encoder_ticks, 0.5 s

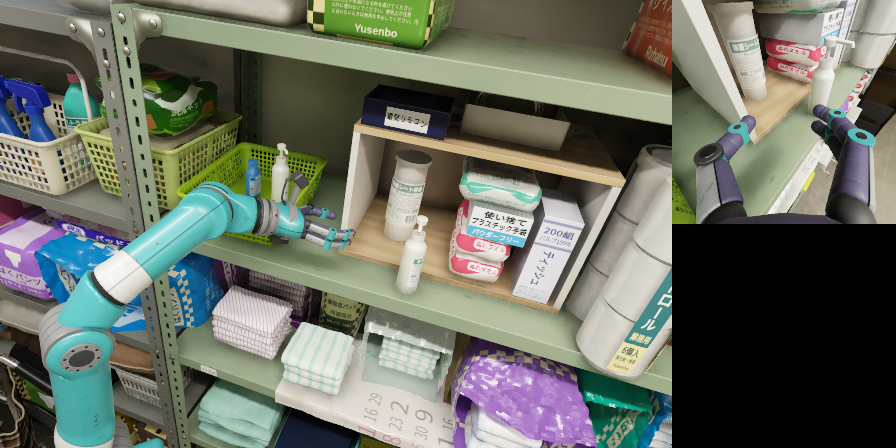R joints 83 -3 61 -30 56 89, 73 -440 1497, -7 -96 -26, -100 7 -1, 58, tips 0 -36 122, 10 36 123, -10 35 123. Torso joints 582. Camera -474 -115 1890, 74 -43 -52, -45 -89 10
2987,2016,2745,1707,2688,3056,58,0,-36,122,10,36,123,-10,35,123,582

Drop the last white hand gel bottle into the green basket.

3047,2086,2703,1628,2673,3135,58,0,-36,122,10,36,123,-10,35,123,582
